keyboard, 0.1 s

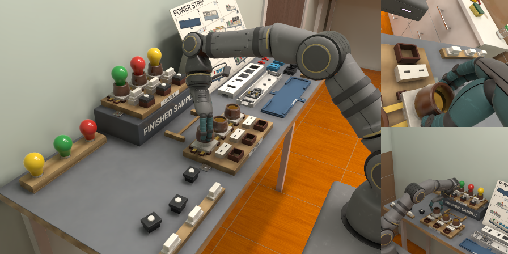R 36 514 768, -1 100 1, 6 1 -100, 41, tips 13 12 105, 20 65 105, 6 65 105. Base. Camera 578, 0 54 84, 100 0 0

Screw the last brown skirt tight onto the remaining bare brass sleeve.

> f2 w1 k1 x15
